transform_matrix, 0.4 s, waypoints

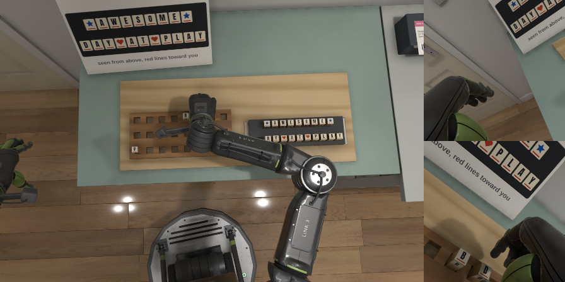R 571 -126 76, 0 -1 -100, 99 -17 0, 19, tips 15 23 124, 15 71 125, 7 43 74, -10 40 66, -21 39 60. L 481 313 244, 0 0 -100, -100 0 0, 96, tips 15 12 123, 21 -106 124, 4 -106 125, -13 -107 122, -28 -104 102. Base. Camera 329 -125 1060, 15 -3 -99, -20 -98 -1
right matrix: 0.166 0.986 0.003 0.571 0.986 -0.166 -0.006 -0.126 -0.005 0.003 -1.000 0.076; gripper: 0.019; thumb: 0.015 0.023 0.124; index: 0.015 0.071 0.125; middle: 0.007 0.043 0.074; ring: -0.010 0.040 0.066; little: -0.021 0.039 0.060
left matrix: 0.000 -1.000 -0.002 0.481 -1.000 0.000 -0.001 0.313 0.001 0.002 -1.000 0.244; gripper: 0.096; thumb: 0.015 0.012 0.123; index: 0.021 -0.106 0.124; middle: 0.004 -0.106 0.125; ring: -0.013 -0.107 0.122; little: -0.028 -0.104 0.102
base: 0.000 0.000 0.000

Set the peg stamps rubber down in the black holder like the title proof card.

right matrix: 0.166 0.986 0.002 0.571 0.986 -0.166 -0.006 -0.126 -0.005 0.003 -1.000 0.062; gripper: 0.012; thumb: 0.015 0.028 0.124; index: 0.015 0.066 0.125; ring: -0.010 0.040 0.065; little: -0.022 0.039 0.059
left matrix: 0.000 -1.000 -0.002 0.481 -1.000 0.000 0.000 0.313 0.000 0.002 -1.000 0.244
